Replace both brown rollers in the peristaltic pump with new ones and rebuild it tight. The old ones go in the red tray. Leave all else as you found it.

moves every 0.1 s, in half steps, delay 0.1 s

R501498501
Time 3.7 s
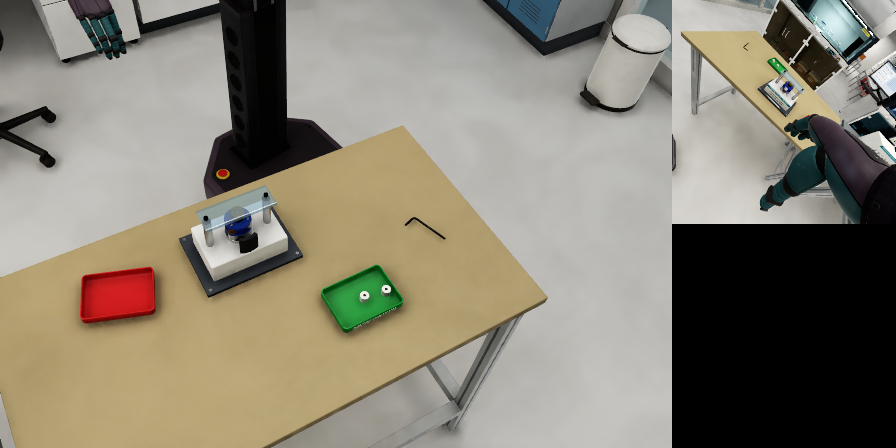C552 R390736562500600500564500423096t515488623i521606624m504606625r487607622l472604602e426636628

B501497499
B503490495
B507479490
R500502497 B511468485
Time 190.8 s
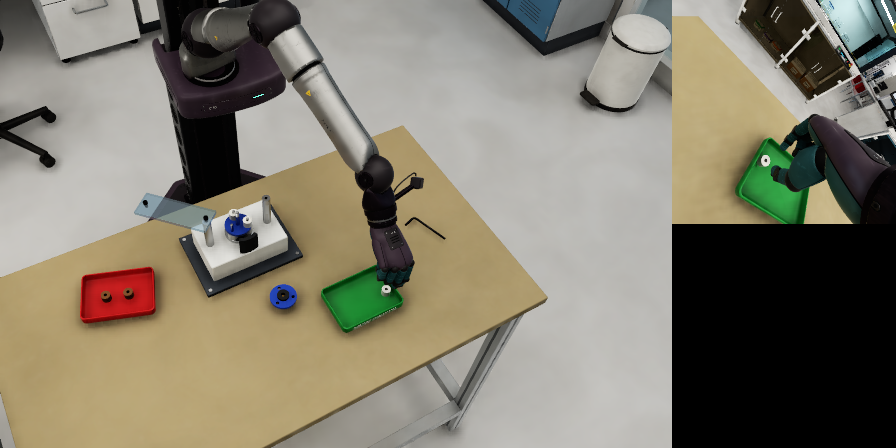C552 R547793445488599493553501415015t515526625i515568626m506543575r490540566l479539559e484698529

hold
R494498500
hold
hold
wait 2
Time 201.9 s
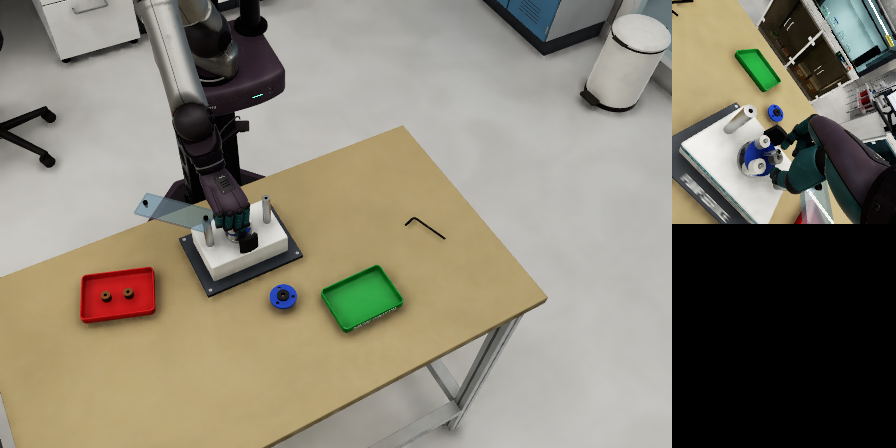C552 R463778468489599491568501426019t515523624i515570625m506544574r490540566l479539559e421670553

R500412500500498500500t500487500i500513500
R507424496501496499500t500482500i500518500
R518448482503494497500
R535470462504490496500
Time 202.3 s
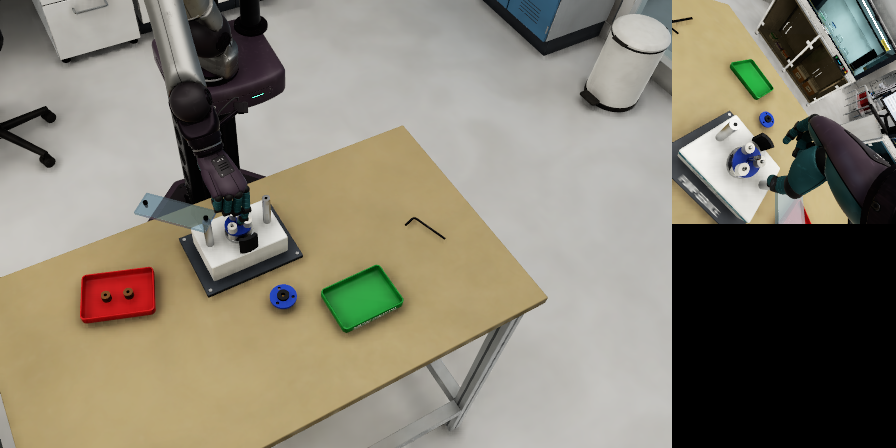C552 R465765466490599491569500428044t515507624i515587625m506544574r490540566l479539559e422667560

R558488439507484493500
R578496416510478490500
R586502408511474489500
R586510408513472487500
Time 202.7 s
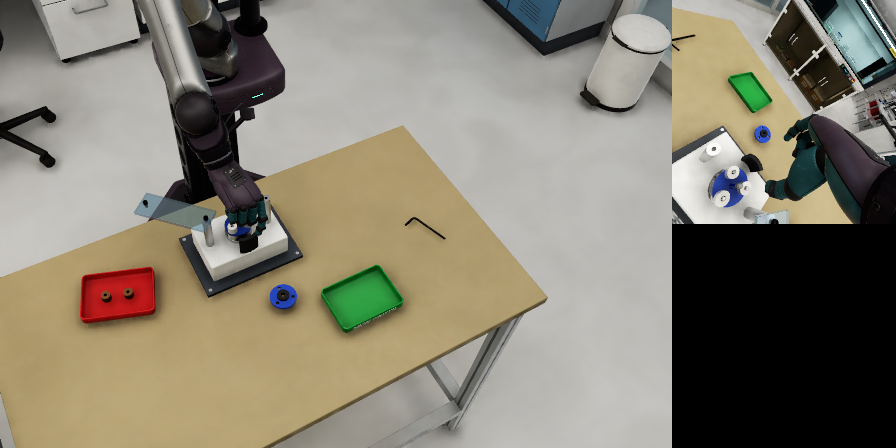C552 R477764453496600496577501437046t515505624i515588625m506544574r490540566l479539559e421673545

R578522419513474490500
R566536430511476491500
R552552445510478493500
R539568457507480493500
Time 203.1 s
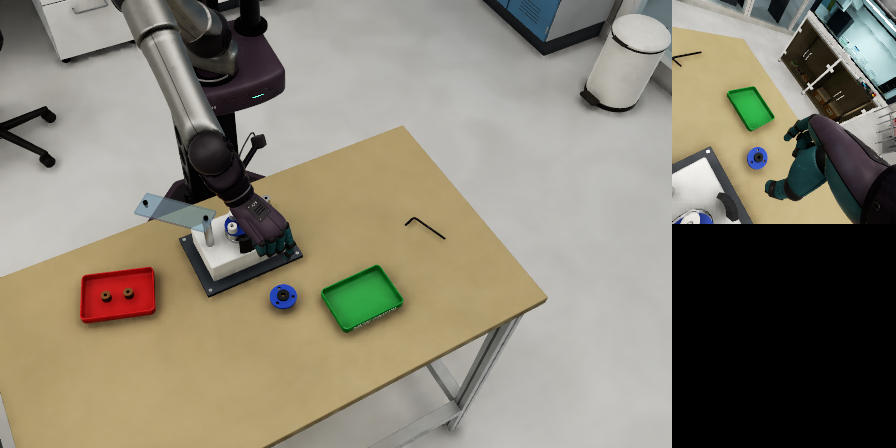C552 R488770442501600503585501448046t515505624i515588625m506544574r490540566l479539559e422686527

R528584472507484493500
R516596484506488494500
R507596493
R501586499501496499500
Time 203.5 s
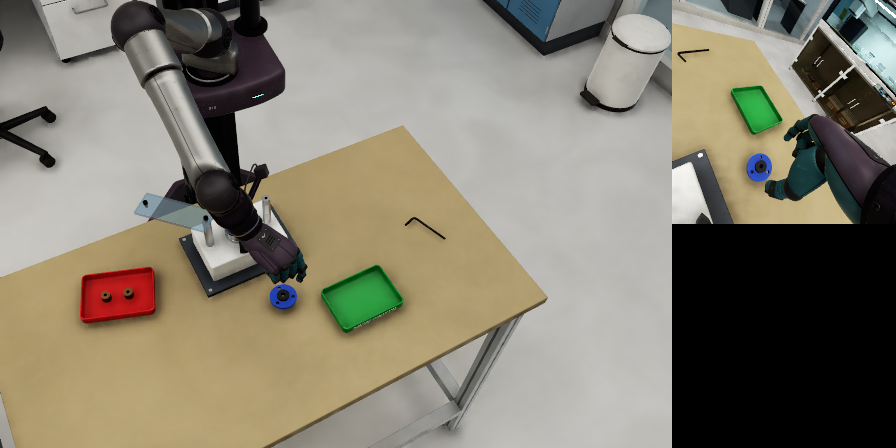C552 R490783439503600506589500454046t515505624i515588625m506544574r490540566l479539559e422698516

R501562501
R500536503
hold
hold
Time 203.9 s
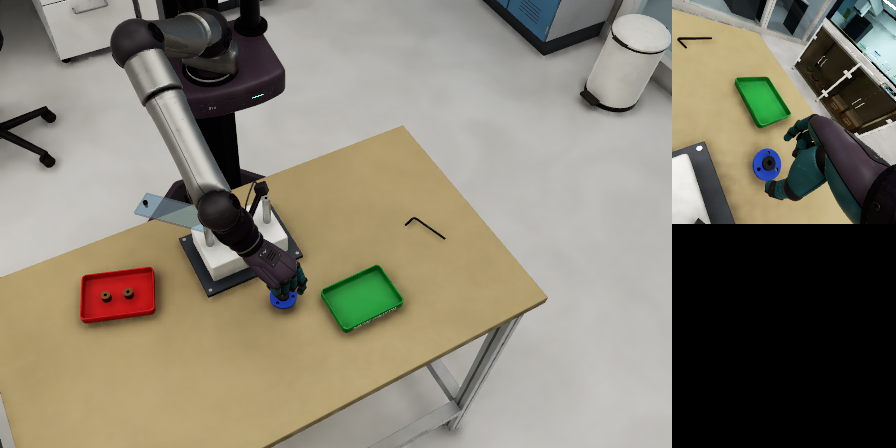C552 R491791439503600507589500454046t515505624i515588625m506544574r490540566l479539559e421702514

hold
hold
R501516501500502500500
R501536499500506500500
R501554499
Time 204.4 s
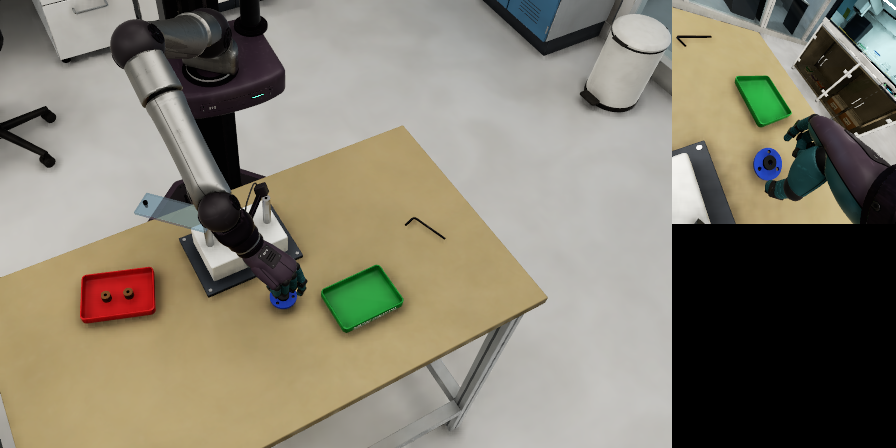C552 R491794439503600507588500453046t515505624i515588625m506544574r490540566l479539559e421703513

R501560499
R500552500
R501540501
R499524501
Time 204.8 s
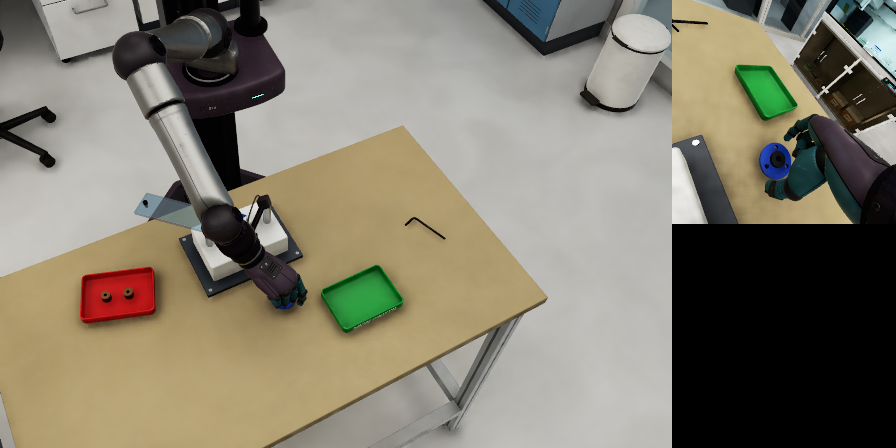C552 R491803439503600507588500452046t515505624i515588625m506544574r490540566l479539559e422708510

hold
hold
hold
R501498501500502500500
hold
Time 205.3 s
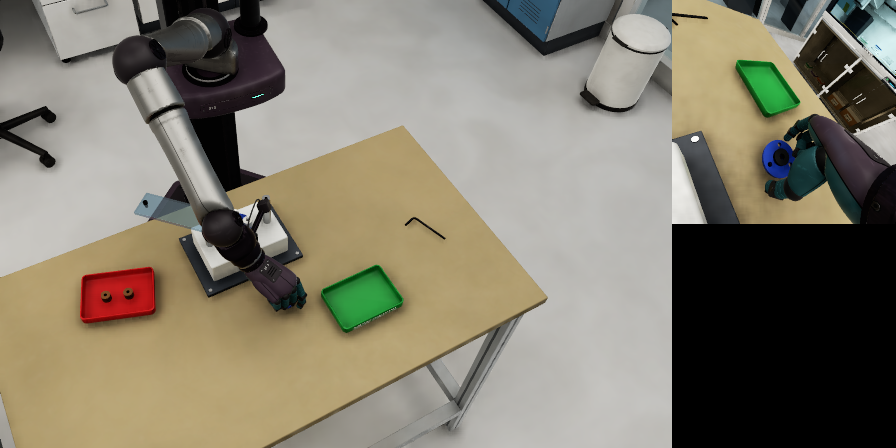C552 R491804439503600507588500452046t515505624i515588625m506544574r490540566l479539559e421708510

hold
hold
Rt500506500i500493500
hold
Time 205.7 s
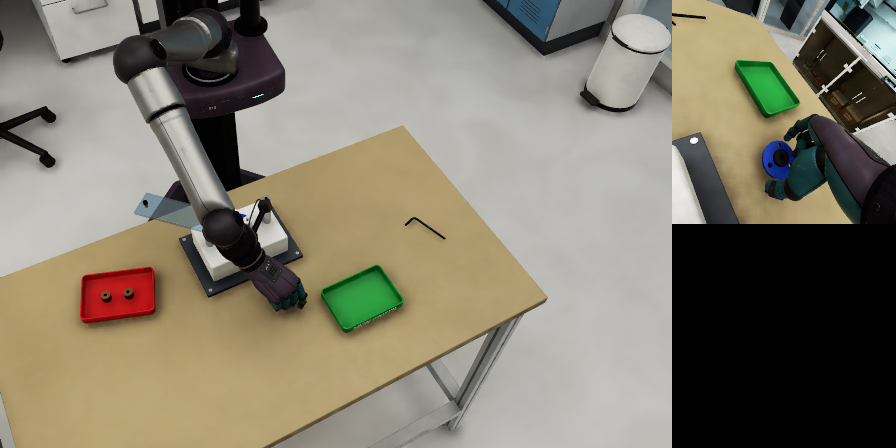C552 R491804439503600507587500451044t515507624i515586625m506544574r490540566l479539559e422708510

Rt500506500i500494500
Rt500504500i500495500
Rt500499500i500495500
Rt500505500i501494500
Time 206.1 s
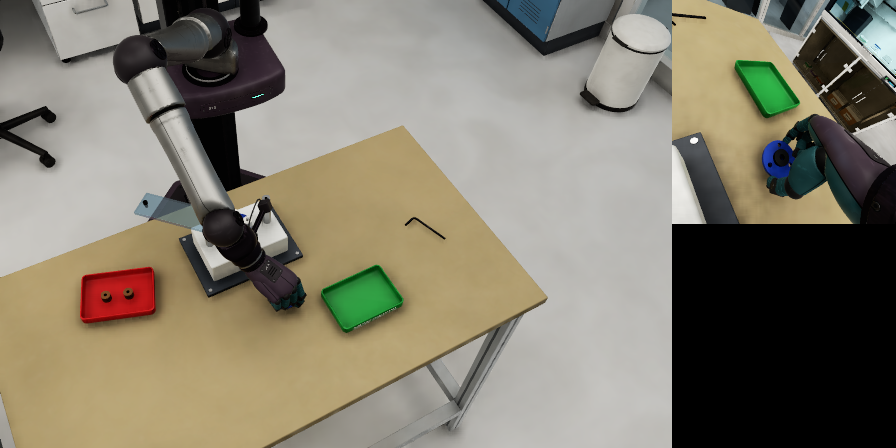C552 R491804439503600507587500451037t515510624i515580625m506544574r490540566l479539559e422708510

Rt500514499i501488499m500500497r500500497l500500498
Rt501521498i502483498l501500497
R499492501m500500497r500500497
R499480501t502521497i502481497m500500497r500500497l501501497
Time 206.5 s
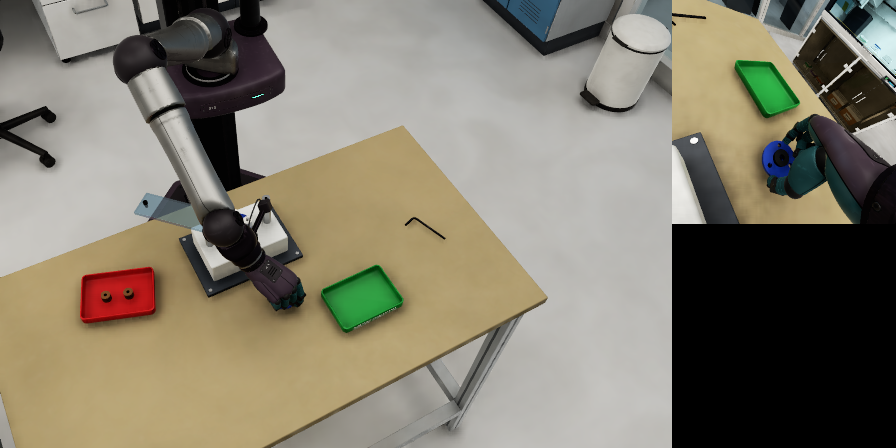C552 R491804439503600507587500451034t515512625i515579625m506544571r490540563l479539557e422708510

R499462501t501520497i501480497m500500497r500500497
R500442503m500500497r500500497l500500498
R500418503m500500497r500500497l500500498
R500396503
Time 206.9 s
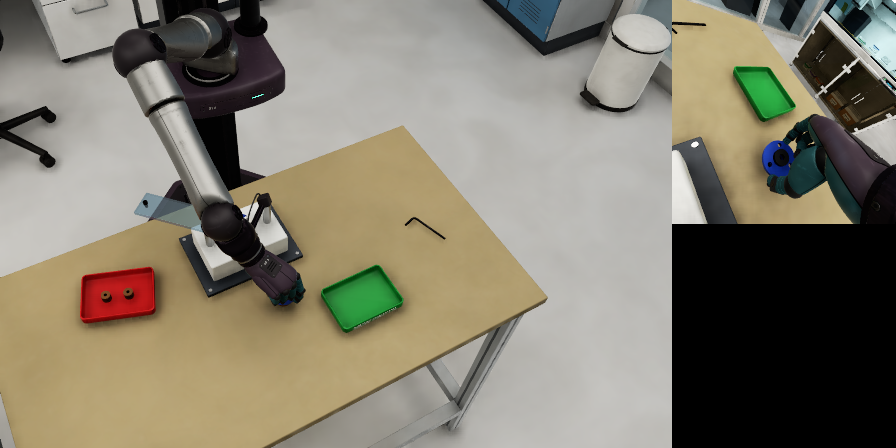C552 R491796439503600507587500451034t515513625i514579625m506544567r490540559l479539554e422704512

R499386504m500500497r500501498l500501498
R497386506
R494396511500498500500
R487410518m500501498r499501499l500501499
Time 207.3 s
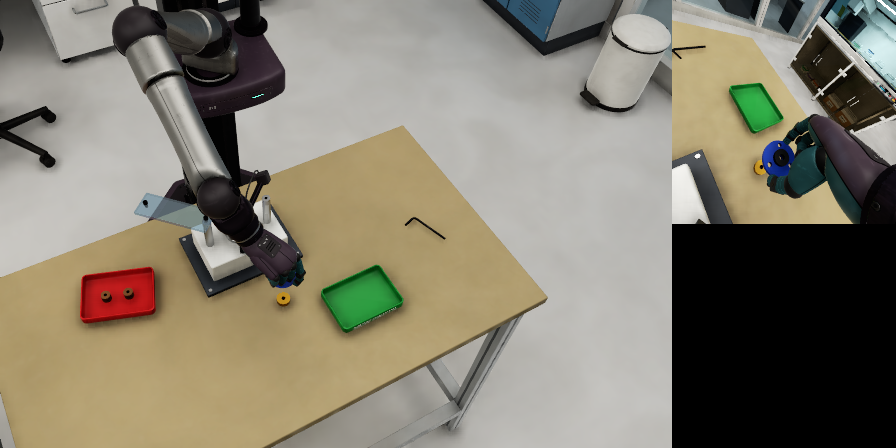C552 R491779439503600506587500451034t515513625i514579625m506544564r490541557l479540552e422695518

R479424530
R470436541
R461448554500498500500r500501499
R454460564
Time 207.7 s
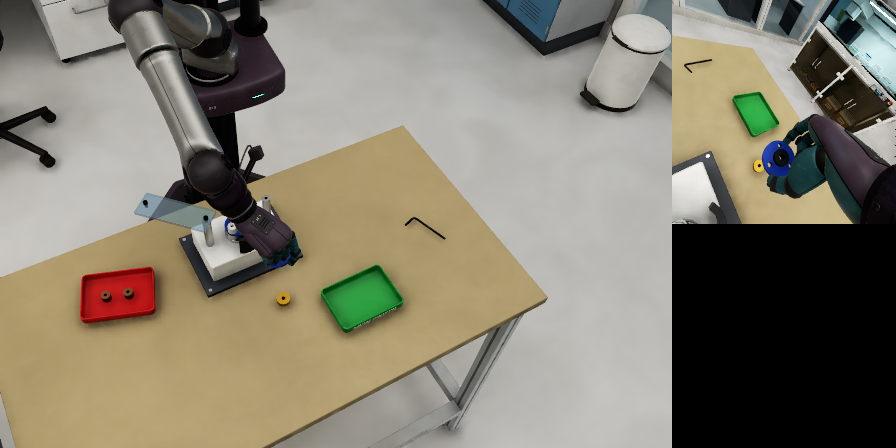C552 R487768445503600506588500452034t515513625i514579625m506545563r490542556l478541551e420688526

R444472577
R435482588500498500500e451458578
R430490596
R428496598
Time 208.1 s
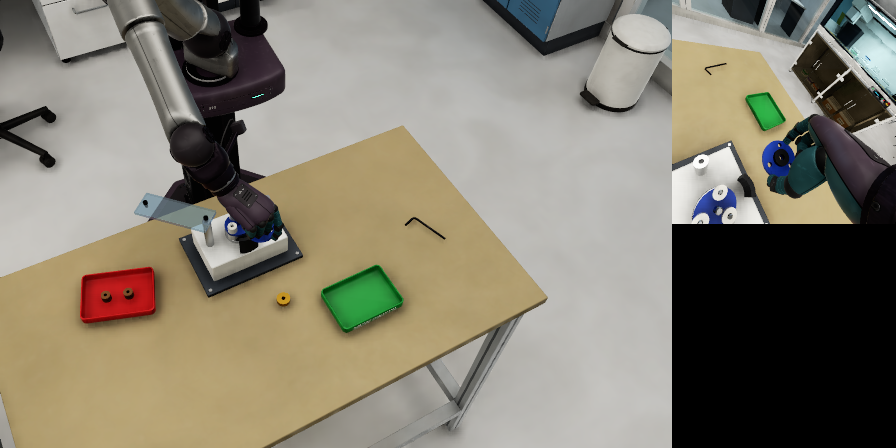C552 R477764458503600506588500453034t515513625i514579625m506545563r490542556l478541551e412680538

R434500589501498501500
R445502575
R461512554
R477526534501498499500
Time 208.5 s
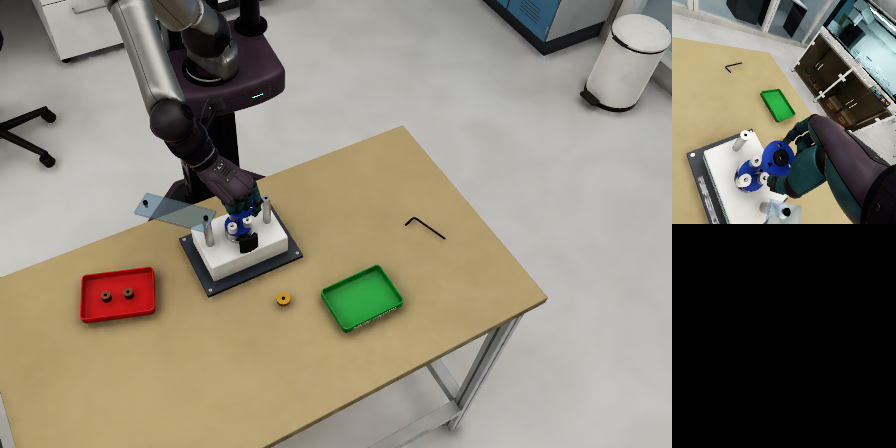C552 R467764470503600506589500454034t515513625i514579625m506545563r490542556l478541551e407676550

R487536518
R494542509
R497536503
hold
